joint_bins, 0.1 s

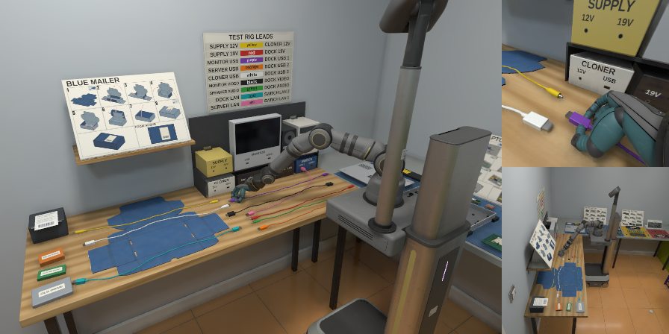R joints -33 69 -1 70 -29 -10 75, 569 381 -5, -1 57 -82, 100 2 0, 5, tips 16 26 90, 15 50 91, 5 37 59. Torso joints 579. Base. Camera -615 1004 753, 78 -47 -40, -52 -85 -1

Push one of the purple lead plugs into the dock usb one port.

125 123 128 131 130 131 128 0 128 128 128 128 128 128 128 128 127 128 128 128 128
